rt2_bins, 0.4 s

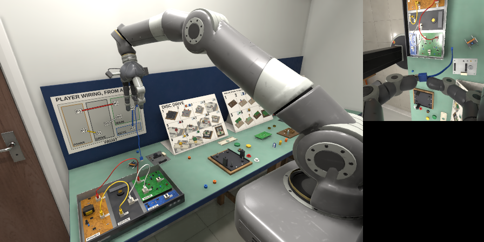R 642 214 1175, -34 1 -94, 94 -3 -34, 15, tips 0 -23 158, 30 115 165, 0 15 159, -30 110 167. Base. Camera -64 403 1380, 82 -44 -37, -49 -87 -5

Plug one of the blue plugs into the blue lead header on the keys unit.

0 128 128 128 128 128 128 254 128 128 128 128 128 128 128 128 128 128 128 128 128 128 128
